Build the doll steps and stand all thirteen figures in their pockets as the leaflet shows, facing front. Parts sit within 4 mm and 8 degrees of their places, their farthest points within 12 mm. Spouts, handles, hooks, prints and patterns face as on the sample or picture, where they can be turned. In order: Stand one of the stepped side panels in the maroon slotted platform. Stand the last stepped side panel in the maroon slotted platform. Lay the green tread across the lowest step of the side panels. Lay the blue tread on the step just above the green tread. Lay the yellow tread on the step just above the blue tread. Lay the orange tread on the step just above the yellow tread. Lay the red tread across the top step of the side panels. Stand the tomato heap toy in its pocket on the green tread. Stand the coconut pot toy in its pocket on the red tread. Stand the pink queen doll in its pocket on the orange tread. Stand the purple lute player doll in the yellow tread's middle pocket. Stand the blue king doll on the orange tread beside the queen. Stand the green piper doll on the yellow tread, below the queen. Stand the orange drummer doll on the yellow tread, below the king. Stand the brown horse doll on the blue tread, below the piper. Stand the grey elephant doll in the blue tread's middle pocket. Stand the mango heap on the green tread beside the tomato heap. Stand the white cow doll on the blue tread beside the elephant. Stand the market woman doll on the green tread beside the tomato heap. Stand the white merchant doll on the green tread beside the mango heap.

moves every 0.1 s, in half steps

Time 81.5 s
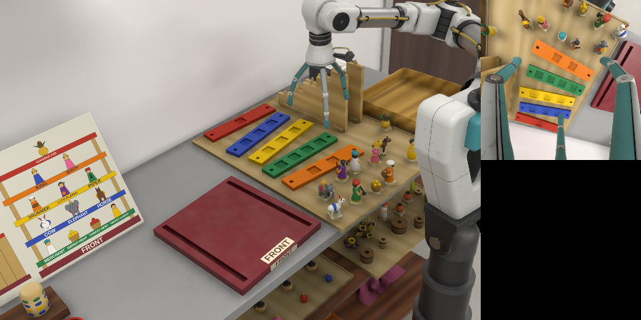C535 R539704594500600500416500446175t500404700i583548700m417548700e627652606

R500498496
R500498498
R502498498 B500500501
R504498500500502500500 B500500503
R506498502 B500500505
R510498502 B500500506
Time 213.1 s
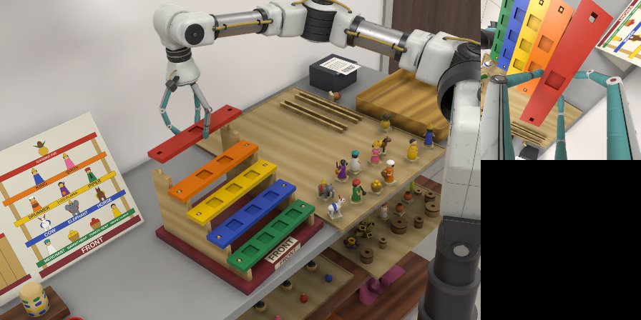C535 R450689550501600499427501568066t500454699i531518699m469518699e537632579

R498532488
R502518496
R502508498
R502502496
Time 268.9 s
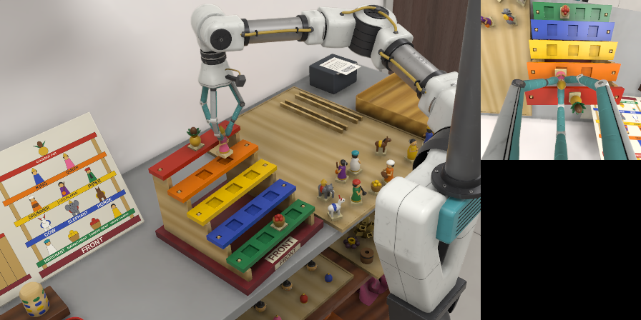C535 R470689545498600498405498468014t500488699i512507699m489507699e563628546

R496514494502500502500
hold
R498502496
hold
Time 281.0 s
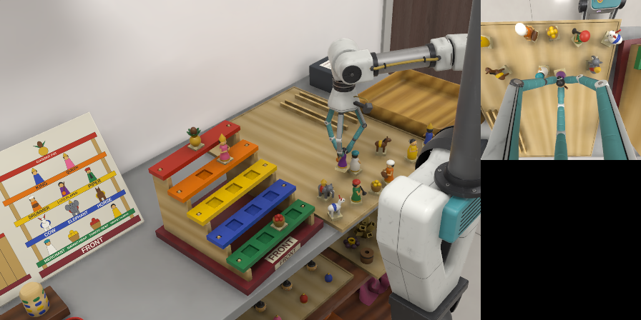C535 R552727572500600500402500481015t500485699i512507699m489507699e640648548

R500494498
hold
hold
hold
R498484496500494500500
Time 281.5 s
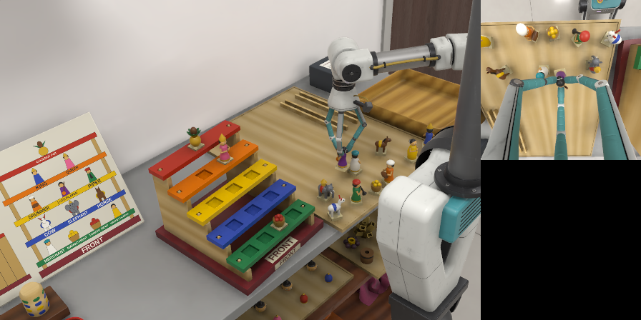C535 R552727572500600500402500481015t500485699i512507699m489507699e640648548

R498470494500484500500
R492450492500464500500
R486438488500444500500
R478434484500430500500
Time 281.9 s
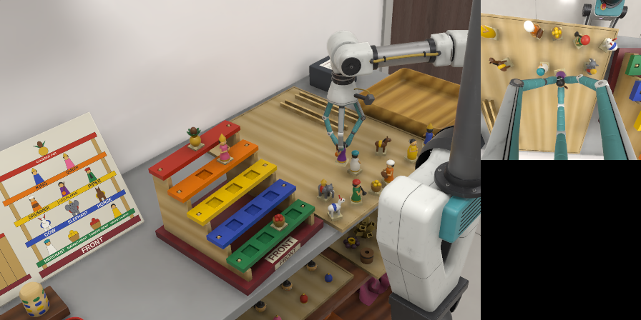C535 R551721572500600500406500466015t500485699i512507699m489507699e640647549

R472438479500422500500e484478506
R464442475500420500500
R459446471500420500500
R451450467500420500500
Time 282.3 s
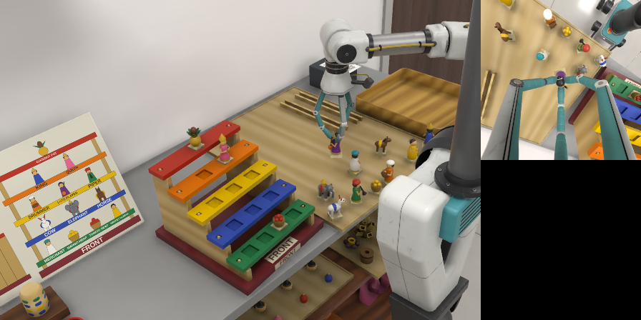C535 R546712569500600500430500429015t500485699i512507699m489507699e635643550

R443454463500420500500
R435456459500420500500
R429460453500420500500e442478515
R421464449502420502500
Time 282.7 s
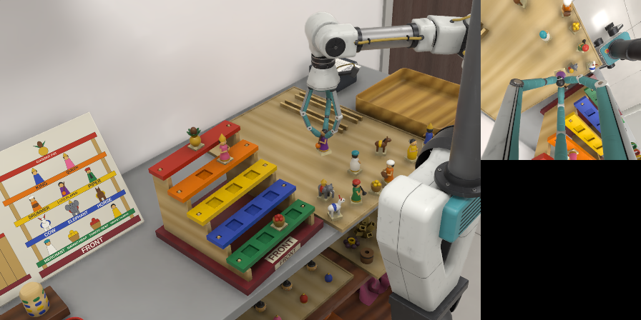C535 R536705563500600500467500405015t500485699i512507699m489507699e626640553

R415468446502420502500
R411472442502420502500
R409476442500422500500
R411480442500422500500e416488508
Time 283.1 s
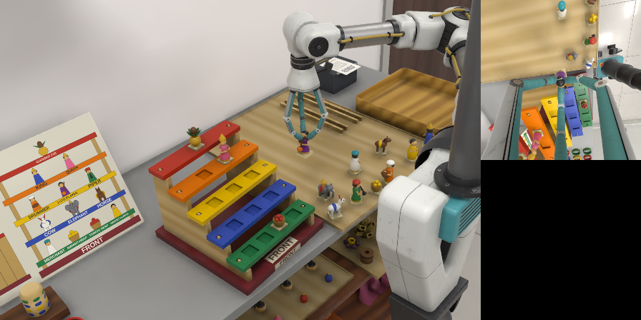C535 R522701554499600500512500401015t500485699i512507699m489507699e613637555

R413482444500422500500e416488504
R413482444502422502500e418486500
R411482442502424502500e412486496
R401482436502424502500
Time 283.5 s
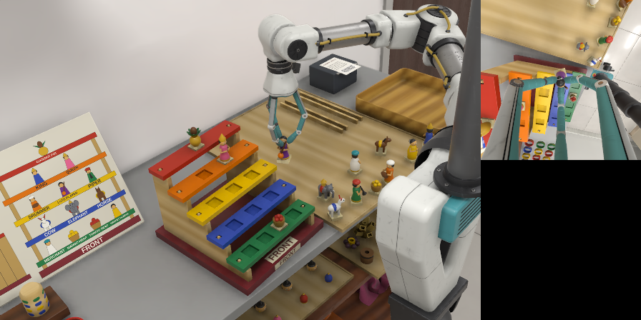C535 R507698546499600500553501415015t500485699i512507699m489507699e598634555

R393482432502424502500
R393484432502422500500
R397488436502422500500
R411494442500420500500e406500478
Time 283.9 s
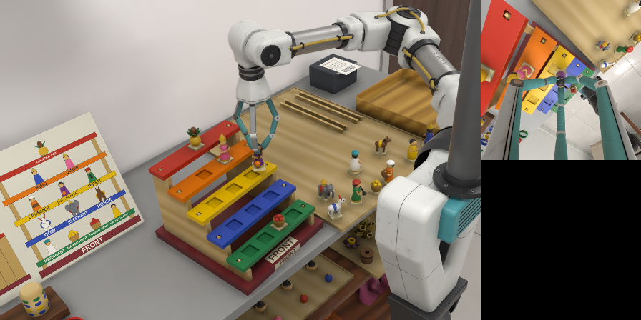C535 R490696536499600501583501445015t500485699i512507699m489507699e580633553

R421498449500420502500e420502479
R433504455500420502500
R443512461502422502500
R459518471502438502500
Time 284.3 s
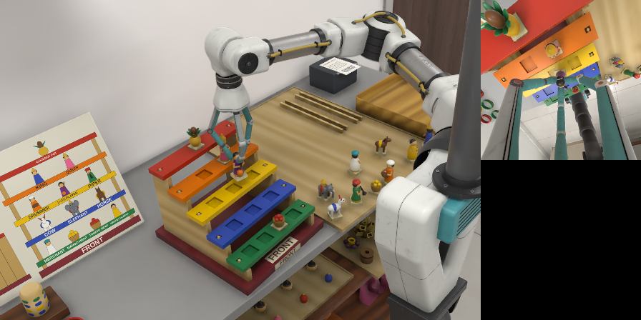C535 R478696528499600500599501486015t500485699i512507699m489507699e568634549

R474522482502456502500
R488520490
R496516494
R500510496500496500500
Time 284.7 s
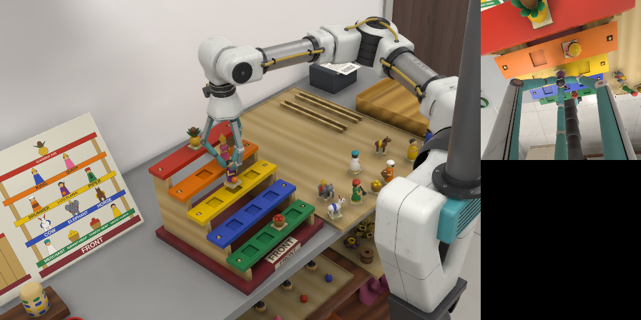C535 R475700527498600500600502505015t500485699i512507699m489507699e565636549

R500506496
hold
hold
hold
R500500494
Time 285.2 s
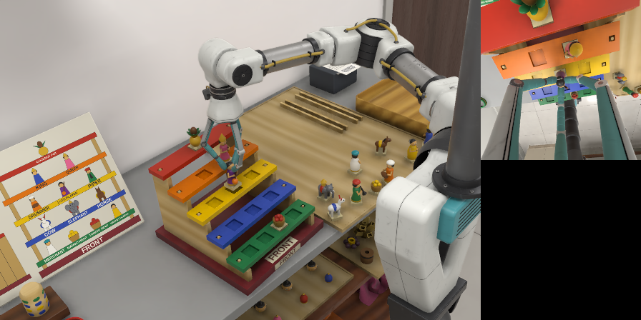C535 R475701526498600500600502506015t500485699i512507699m489507699e565637549

R500500492500500498500
R500502492
R500502494
R500504496
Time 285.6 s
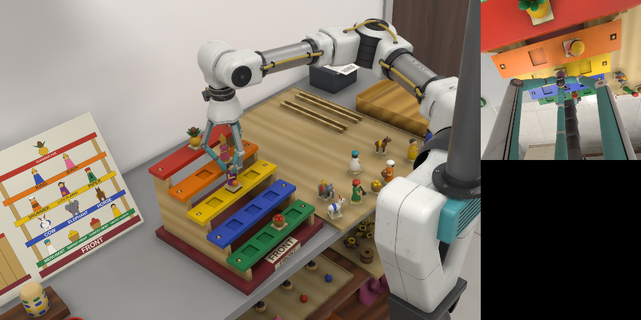C535 R475702526499600500600501506015t500485699i512507699m489507699e564637548

R502506498
R502508498
R500510496
R500508496
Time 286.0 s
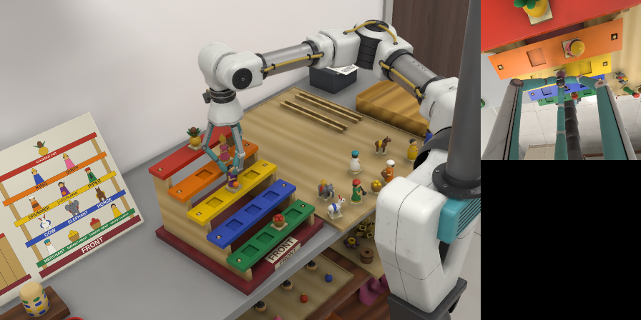C535 R475703526499600500600501506015t500485699i512507699m489507699e565638549

hold
R500502496
hold
hold
hold
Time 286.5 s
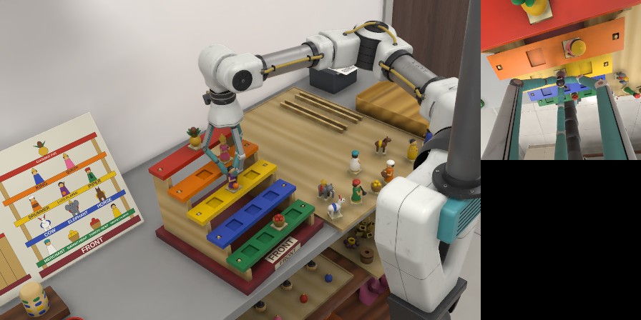C535 R475704526499600500600501506015t500485699i512507699m489507699e565639549

Rt500504499i494496498m506496498
Rt500501499i498499499m502499499
Rt500499500i501500500m499500500
Rt500499500i501501500m499501500
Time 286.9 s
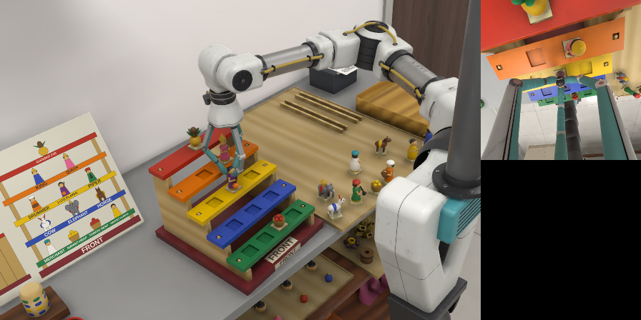C535 R475704526499600500600501506017t500484699i513508699m488507699e565639549

Rt500498500i502501500m499501500
Rt500498500i502501500m498501500
Rt500495500i505503500m494503500
Rt500495500i505503500m493504500
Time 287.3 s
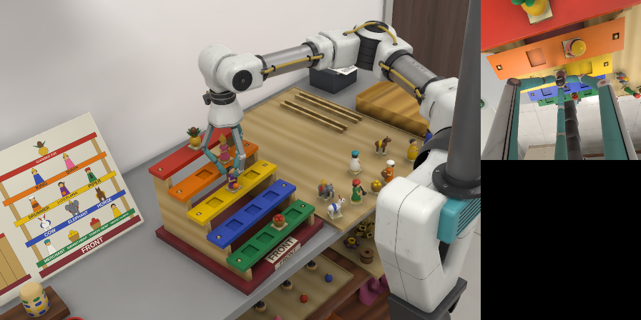C535 R475704526499600500600501506027t500480699i517510699m484510699e565639549

Ri504502500
hold
R500494496i501501500m499500500
R500478496t500499500
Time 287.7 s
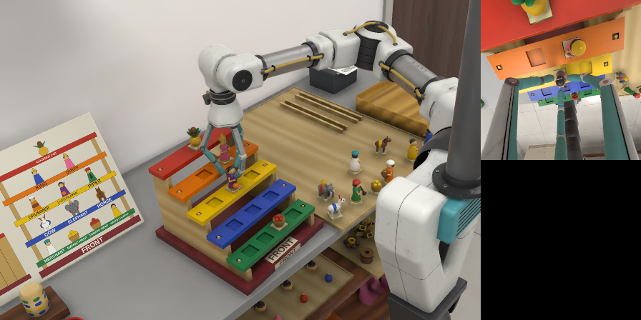C535 R475704526499600500600501506033t500477699i520512699m480512699e565639549

R504458498502502500500e504474498
R528438513500516500500
R559432531500530500500t500498500i502501500m498501500
R599448552500544500500
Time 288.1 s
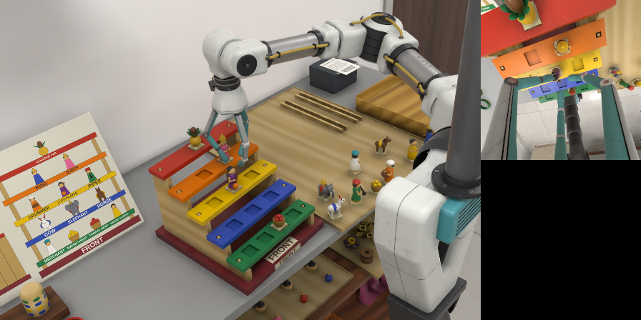C535 R480695529499600500600501497036t500475699i521513699m479512699e568634549

R627472566500550500500e631494534
R643498575500548500500e649508533
R647512577500546500500e656516525
R645520577500546498500e654520515
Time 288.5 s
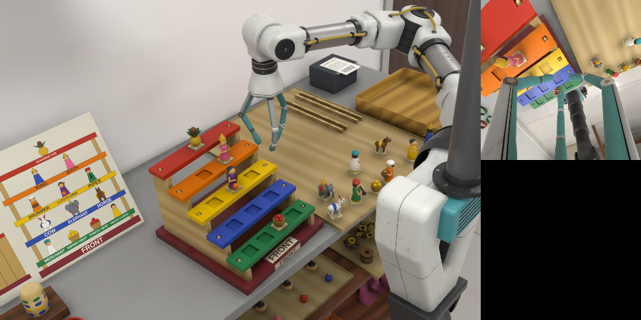C535 R503695542498600501595502470038t500475699i522513699m478513699e591634555

R645524575498548498500e652524505
R643526575498552498500e652526495
R645528575500554498500
R645528575500554498500
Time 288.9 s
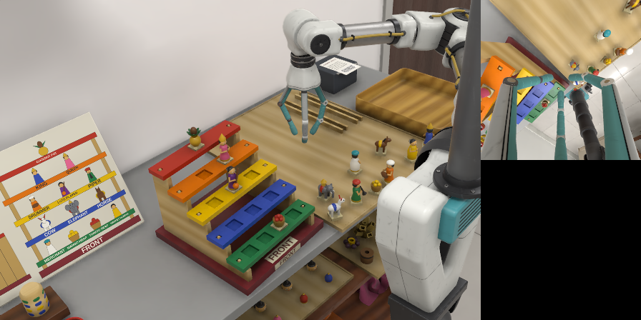C535 R526699554498600500583501444038t500475699i522513699m478513699e615638555

R645528575500554498500
R645528575500554498500
R645528577500554498500
R645528577500554498500e619524450
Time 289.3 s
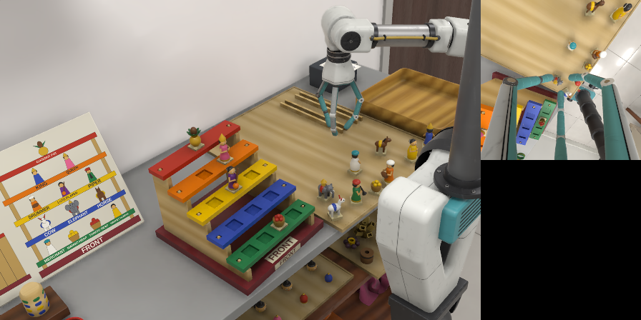C535 R550704567499600500562501422038t500475699i522513699m478513699e637643550

R645528577500554498500
R645528577500554500500
R645528577500554500500
R647528577500554498500
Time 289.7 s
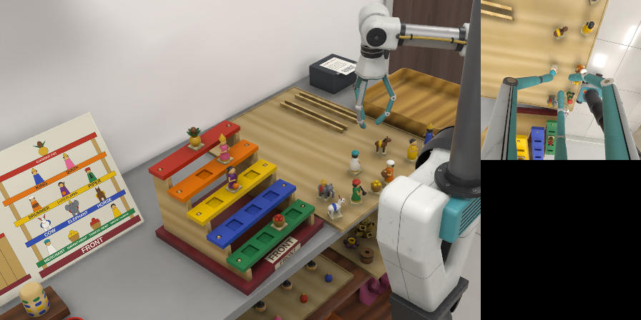C535 R573709580499600500536500407038t500475699i522513699m478513699e654647541

R647528577500554498500
R645528577502550498500
R645528577502544498500
R645532575502542498500
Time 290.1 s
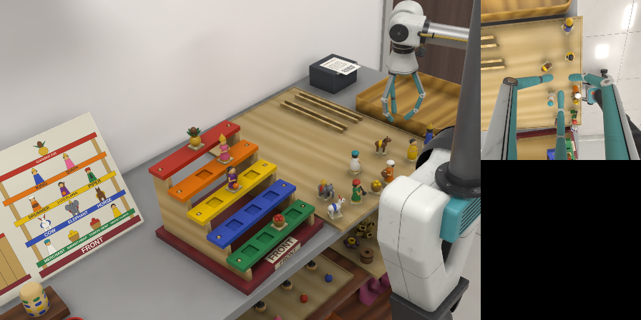C535 R597714593499600500509500400038t500475699i522513699m478513699e665649533

R643536575502542498500
R633542568502544500500
R619546562502544500500
R587546544502534498500
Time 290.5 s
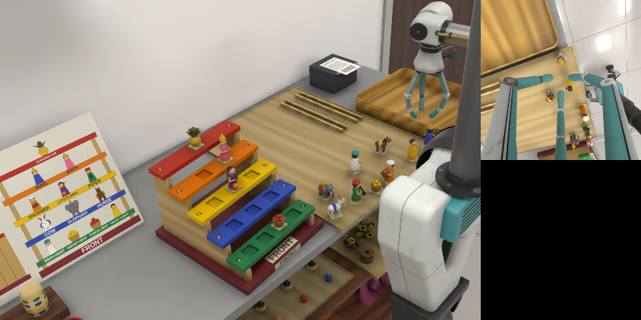C535 R618722605499600500485500401038t500475699i522513699m478513699e670650528

R556542527500524498500
R526530510
R510516502
R502506498502502500500
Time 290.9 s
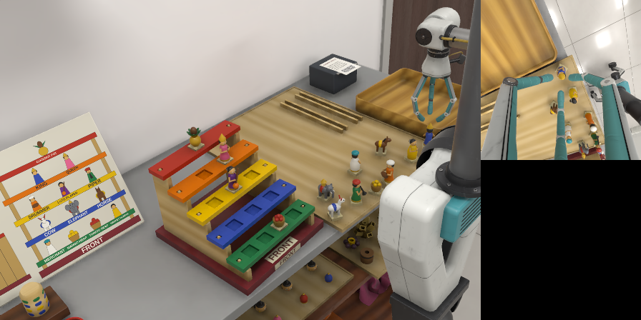C535 R623727608500600499478499403038t500475699i522513699m478513699e670650528

hold
hold
hold
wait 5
R502508492
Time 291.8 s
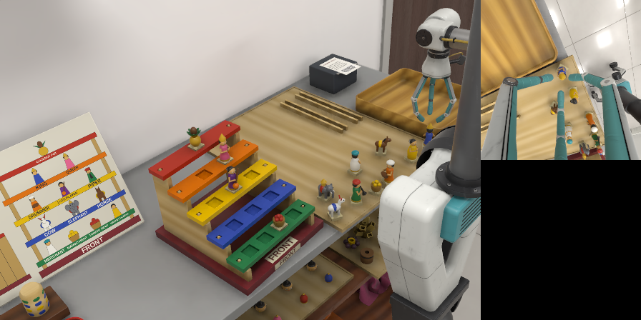C535 R623727608500600500477500403038t500475699i522513699m478513699e670650528

R504522490500502500500
R504540490
R502550494
R500548496
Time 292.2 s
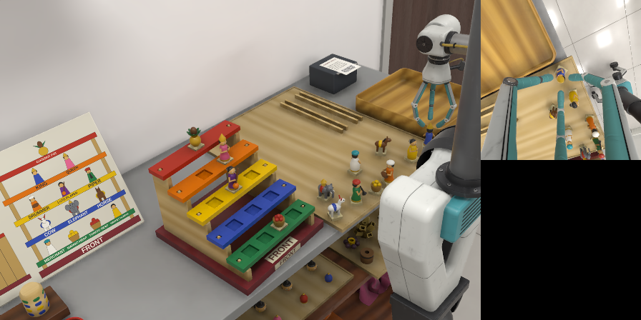C535 R623732607500600500476500403038t500475699i522513699m478513699e671650527

R500538496
R500522496
R500510496
hold
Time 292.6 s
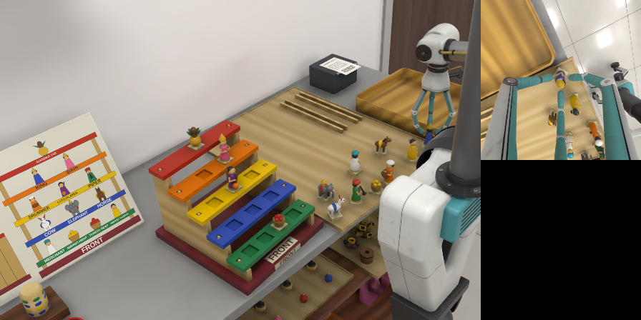C535 R624738607500600500476500403038t500475699i522513699m478513699e670651528

Rt500501500i499499500m502499500
Rt500507500i494496500m507496500
Rt500511500i491494500m510494500
Rt500510500i490494500m510494500
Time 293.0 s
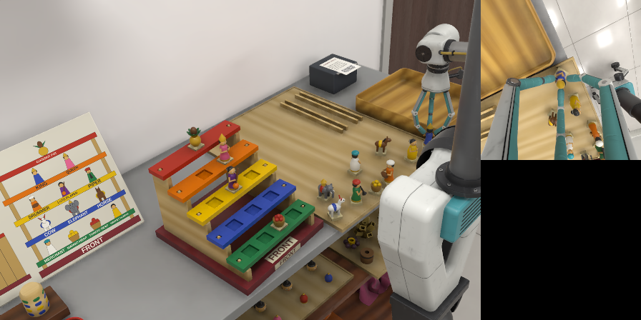C535 R623738607500600500476500403023t500482699i516509699m485509699e670651528

Rt500501500i497498499m503498499
Rt500505498i493496497m508496497
R500494496t500506498i492496497
R500484496
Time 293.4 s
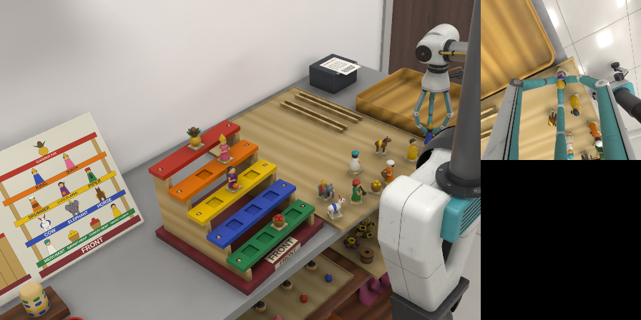C535 R623738607500600500476500403015t500486698i513507699m488507699e670651528

R500472496t500504499m507496498
R500454496m508495497
R500444496
R500446496m508496497
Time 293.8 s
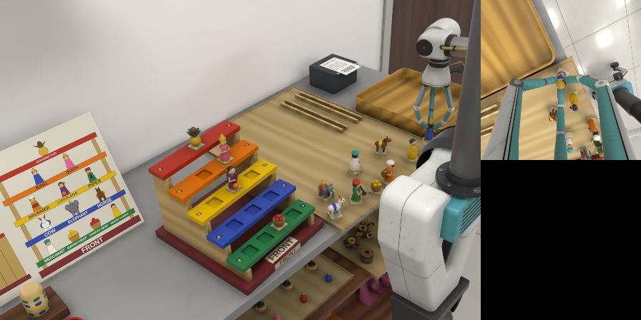C535 R623733607500600500476500403015t500486699i512507699m488506699e671650527

R500456496
R500470496
R498482498
R498488498
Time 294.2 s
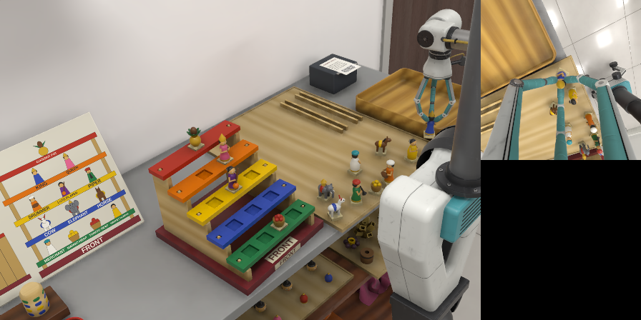C535 R624727607500600500476500403015t500486699i512507699m489506699e671650527

hold
R500496496500500498500
hold
hold
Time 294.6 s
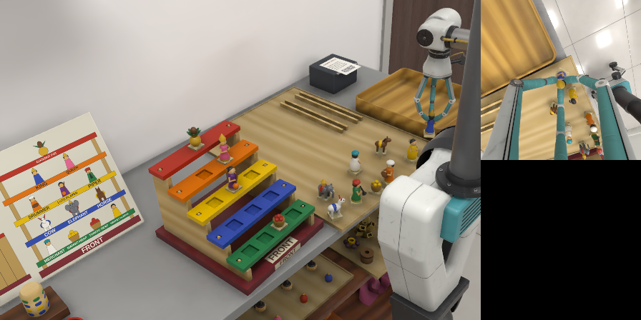C535 R623727607500600500476500403015t500486699i512507699m489506699e671650527

R500496496500500500500
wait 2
R498484496500502500500
R492468494500504500500
R474442486500512500500
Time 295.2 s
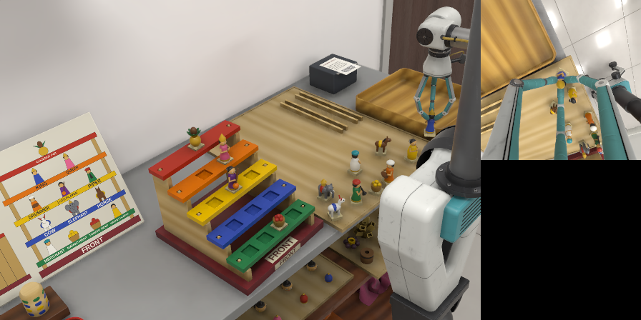C535 R623725607500600500476500403015t500486699i512507699m489506699e671650527

R448424473500520500500
R415418456500530500500
R385424444500538500500
R365434435498542498500
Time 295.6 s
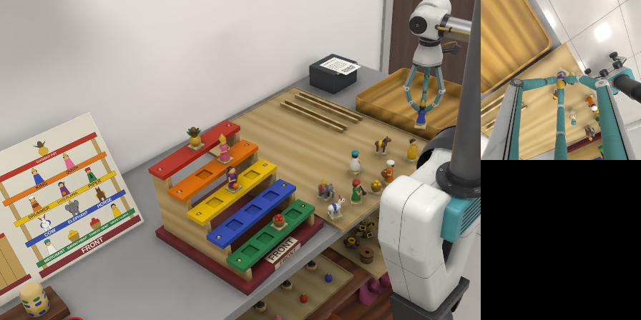C535 R612714602500600500462500407015t500486699i512507699m489506699e669649529

R357442431498544498500
R353444429498546500500
R353446427498546500500
R353446427500548500500
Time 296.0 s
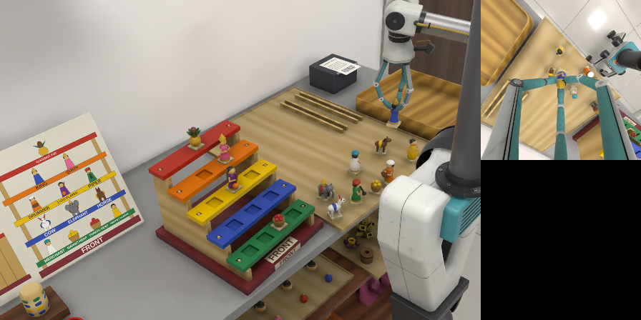C535 R589705591501600499440500420015t500486699i512507699m489506699e660649536

R353446427500546500500e419486553
R353448429498548500500e409480554
R353446429498546500500e403474552
R353446427498548500500
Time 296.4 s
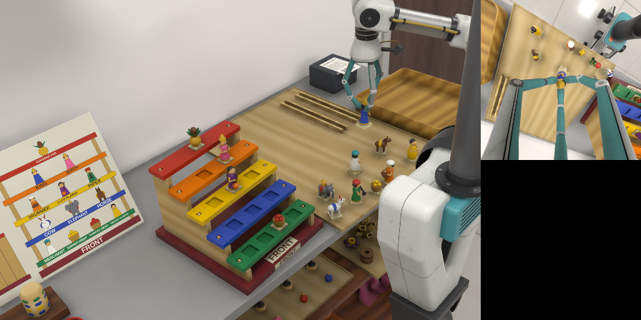C535 R565697580501600499422500438015t500486699i512507699m489506699e646646546

R353446427500546500500
R353446427500548498500
R353446427500546500500
R353446429500548500500e369464528
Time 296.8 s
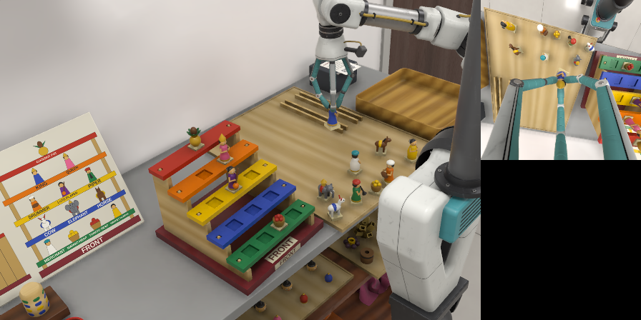C535 R541688569502600499408501460015t500486699i512507699m489506699e626641553

R353448427500546500500e374444516
R353446427500546500500e372434506
R353446427500546500500e370424494
R353446429500548500500e368424484
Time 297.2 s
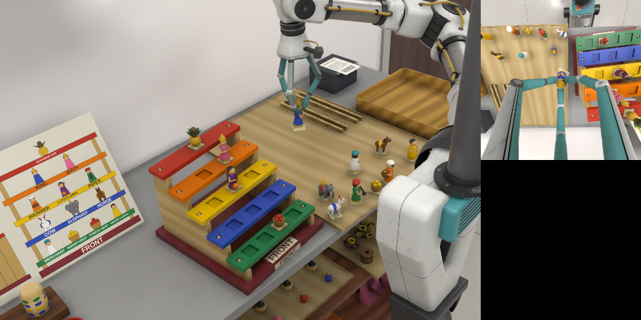C535 R517680558502600498401502485015t500486699i512507699m489506699e604631555

R355446429500548500500e366432476
R353446429500546500500e363438465
R353446427500546500500
R353448427500546500500m508497498
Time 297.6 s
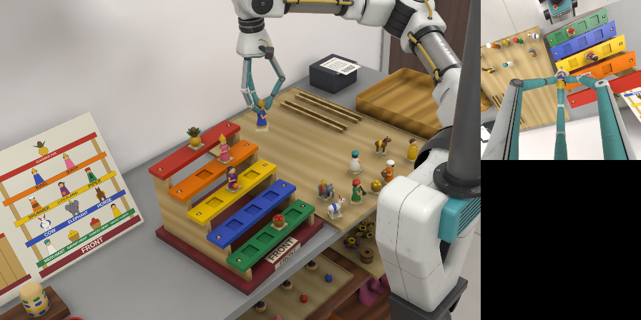C535 R493672547503600497401503511015t500486699i512507699m489506699e581620550

R353448427502548500500
R355458429502552498500
R361476431502558498500e363476419
R381528440502562498500e391500436
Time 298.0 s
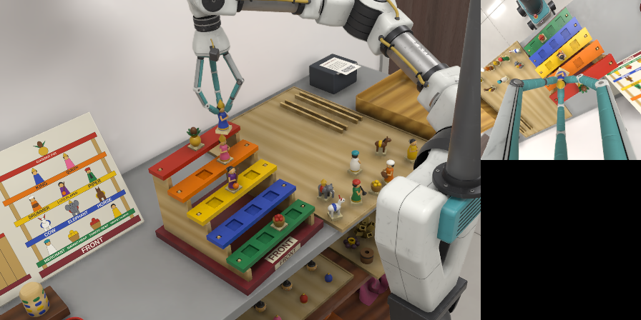C535 R470665536503600497408504539015t500486699i513507699m489507699e557614538

R407580452502562500500e421522461
R443616469502550500500
R468622485500536500500
R488598492500520502500
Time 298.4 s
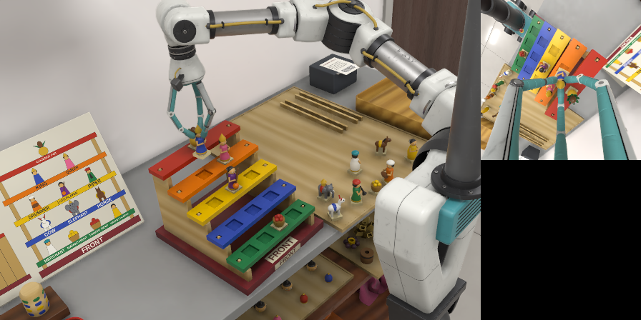C535 R457680530504600497424505564015t500486699i513507699m489507699e547619533

R496568494500510502500
R500538494
R500522496
R500512496
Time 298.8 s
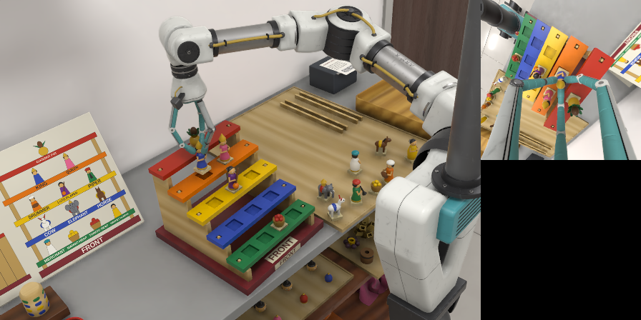C535 R457689530503600496427504568015t500486699i513507699m489507699e547624535

hold
R500502496i491497497m508496497
hold
hold
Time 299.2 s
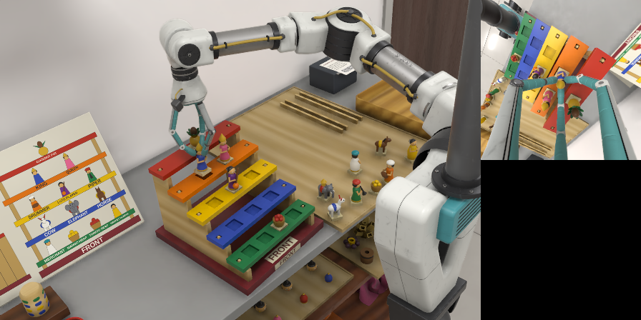C535 R457690530503600496427504568015t500486699i512507699m489507699e547624536

hold
hold
R502500494502502498500
R502504494504502498500
R502504494504502498500
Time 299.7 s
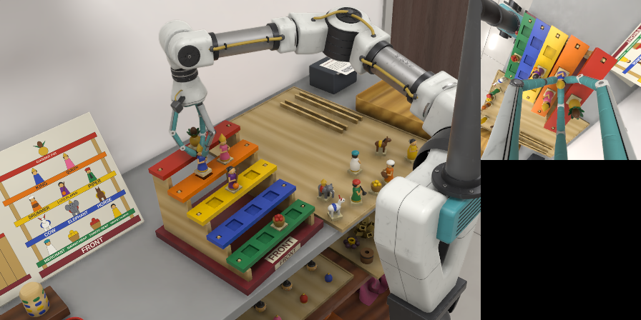C535 R457691530503600497427504568015t500486699i512507699m489507699e547624535

R502504494
R502504496
R500506496
R500508496
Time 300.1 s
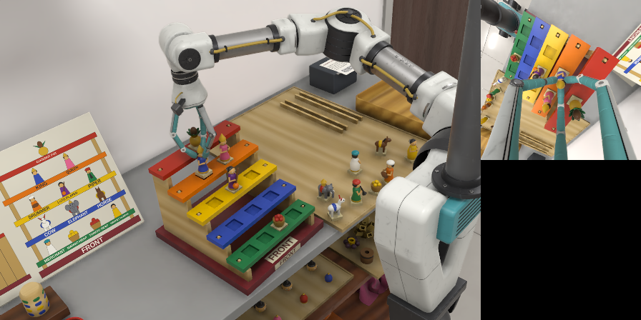C535 R457692530504600498427504569015t500486699i512507699m489507699e547624535

R500510496
R500508496
hold
R500502496
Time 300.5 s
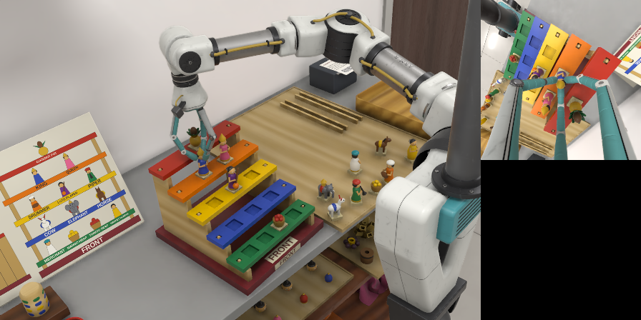C535 R457694530504600498427504569015t500486699i512507699m489507699e546625536

hold
Ri492496497
hold
hold
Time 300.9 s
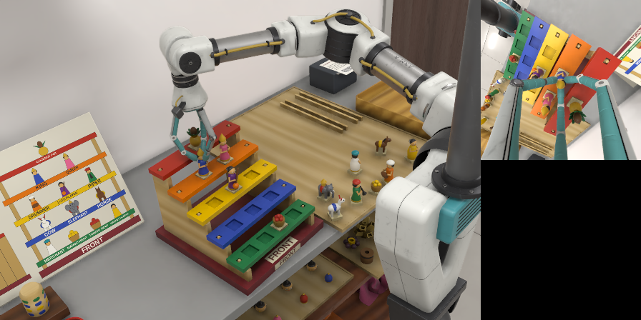C535 R457694530504600498427504569015t500486699i512507699m489507699e546626536

hold
hold
R502498498
hold
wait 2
